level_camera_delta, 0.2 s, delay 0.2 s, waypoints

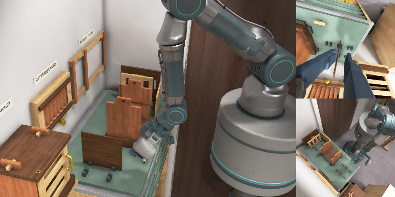R -13 816 956, -55 83 8, -28 -9 -96, 24. Base. Camera 967, 2 52 85, 100 -5 0

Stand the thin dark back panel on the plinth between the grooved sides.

R504520515517501533500 B500500500
